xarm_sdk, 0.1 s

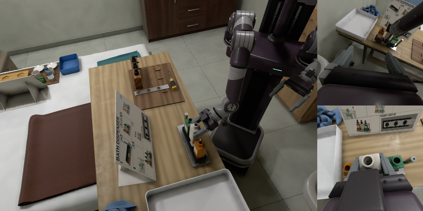R 597 -167 157, 55 -52 -65, -68 -73 0, 56. L 371 139 324, 75 -37 -55, -44 -90 0, 94. Base. Camera 1158 57 1062, -52 -39 -76, -54 84 -7
right.set_servo_cartesian([596.8, -167.1, 156.9, 179.9, -49.3, -42.8])
right.set_gripper_position(505)
left.set_servo_cartesian([370.7, 139.2, 323.9, 179.8, -56.8, -25.8])
left.set_gripper_position(850)
base.move(0.0, 0.0, 0.0)

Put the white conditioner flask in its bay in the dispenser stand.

right.set_servo_cartesian([596.5, -167.1, 147.3, 180.1, -49.2, -42.7])
right.set_gripper_position(449)
left.set_servo_cartesian([370.8, 138.9, 323.8, 179.9, -56.8, -25.9])
